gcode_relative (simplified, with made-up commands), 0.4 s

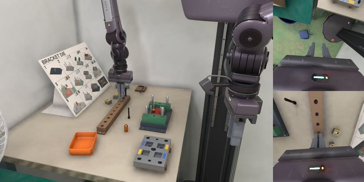R 71 -458 65, 0 0 -100, 38 -92 0, 4. L 299 138 186, 1 0 -100, -86 -50 0, 24. Camera 842 251 531, -72 -57 -39, -62 79 -1

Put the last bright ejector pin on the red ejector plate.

T1 G91 G1 X-2.4 Y18.5 Z66.0 A0.0 B0.0 C4.5 S0.4
